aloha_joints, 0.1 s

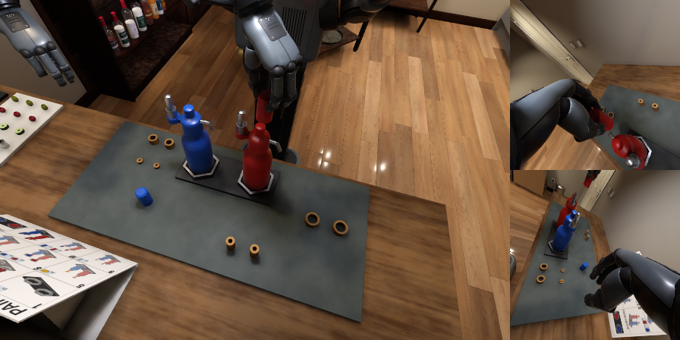R joints 111 102 -104 88 140 -74 -57, 532 -432 307, 1 0 -100, 51 86 1, 30, tips 17 24 124, 26 70 124, 6 70 125, -13 40 67. L joints 133 50 -101 104 105 -101 129, 543 73 386, 1 -1 -100, -51 -86 0, 24, tips 17 -26 124, 25 -66 124, 6 -67 125, -14 -43 56. Torso joints 720. Base. Camera 910 147 704, -54 -13 -83, -28 96 4
[2.323, 0.867, -1.769, 1.816, 1.825, -1.760, 2.245, 0.25, 0.017, -0.026, 0.124, 0.025, -0.066, 0.124, 0.006, -0.067, 0.125, -0.014, -0.043, 0.056, 1.941, 1.773, -1.814, 1.538, 2.438, -1.292, -0.993, 0.31, 0.017, 0.024, 0.124, 0.026, 0.070, 0.124, 0.006, 0.070, 0.125, -0.013, 0.040, 0.067, 0.720, 0.000, 0.000, 0.000]

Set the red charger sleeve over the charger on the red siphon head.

[2.336, 0.799, -1.745, 1.813, 1.883, -1.771, 2.328, 0.10, 0.019, -0.043, 0.119, 0.024, -0.058, 0.122, 0.006, -0.058, 0.122, -0.013, -0.043, 0.056, 1.943, 1.772, -1.814, 1.539, 2.437, -1.292, -0.991, 0.31, 0.017, 0.024, 0.124, 0.025, 0.070, 0.124, 0.006, 0.070, 0.125, -0.013, 0.040, 0.067, 0.720, 0.000, 0.000, 0.000]
